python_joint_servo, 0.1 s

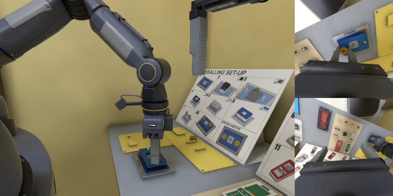R joints 8 -3 -2 110 -21 71 -4, 336 -335 1078, 0 0 -100, 0 100 0, 110. L joints -31 64 13 89 -39 48 18, 410 -110 845, 0 0 -100, 78 63 0, 25. Torso joints 534. Base. Camera 125 -402 1078, 65 74 -18, 75 -67 -2
right.servo_j([0.142, -0.061, -0.038, 1.920, -0.367, 1.239, -0.066])
right.gripper.move(0.110)
left.servo_j([-0.533, 1.117, 0.225, 1.547, -0.673, 0.833, 0.309])
left.gripper.move(0.025)
torso.move(0.534)
base.move(0.000, 0.000, 0.000)

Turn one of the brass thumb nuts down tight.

left.servo_j([-0.460, 1.139, 0.333, 1.544, -0.788, 0.883, -0.161])
left.gripper.move(0.000)
